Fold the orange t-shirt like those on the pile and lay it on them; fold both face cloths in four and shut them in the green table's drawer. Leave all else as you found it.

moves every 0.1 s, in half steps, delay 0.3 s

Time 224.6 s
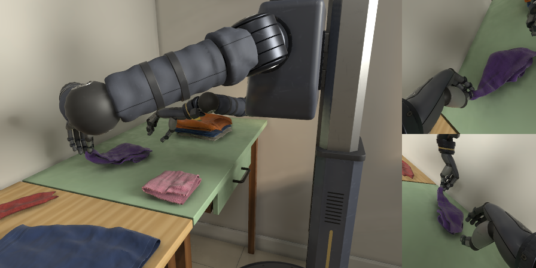C518 R460578498449585509416448515036t515521624i521572625m504572625r487573622l473575609e555566553 L410578469500600500541500409000t515452621i523441627m503447625r488451622l472450609e455524376

R490520487503510512500
R492520486503508512500
R494518492501504508500
R497516497
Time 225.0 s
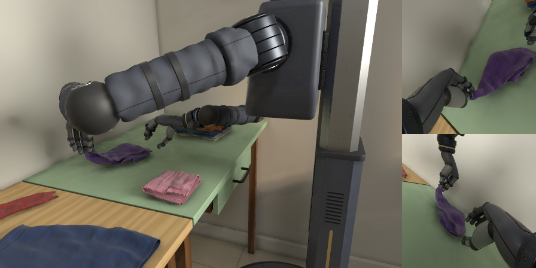C518 R457582495441579515423439519036t515521624i521572625m504572625r487573622l473575609e556571546 L410578469500600500541500409000t515452621i523441627m503447625r488451622l472450609e455524376

R498514501
R497514503
R496514502
R498514501
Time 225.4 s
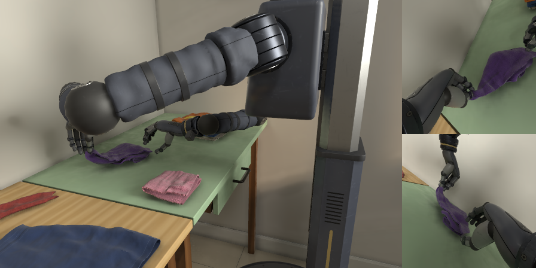C518 R456586493438576517426436520036t515521624i521572625m504572625r487573622l473575609e557573542 L410578469500600500541500409000t515452621i523441627m503447625r488451622l472450609e455524376

hold
hold
hold
R496502502
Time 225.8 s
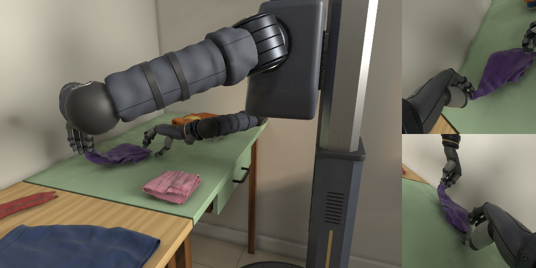C518 R455589494438577517426436520036t515521624i521572625m504572625r487573622l473575609e558574541 L410578469500600500541500409000t515452621i523441627m503447625r488451622l472450609e455524376

R493504503
R490502502
R490500502
R491500504
R493500503
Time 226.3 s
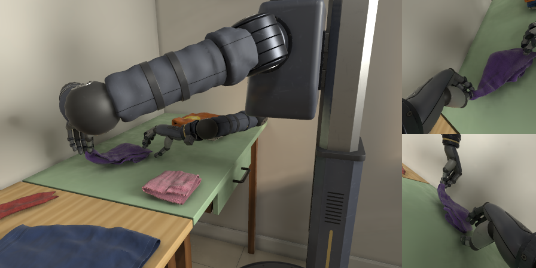C518 R455590494438577517426436520036t515521624i521572625m504572625r487573622l473575609e557574541 L410578469500600500541500409000t515452621i523441627m503447625r488451622l472450609e455524376

R492500501
R492500501e490496502
R492500501e491496504
R493498503
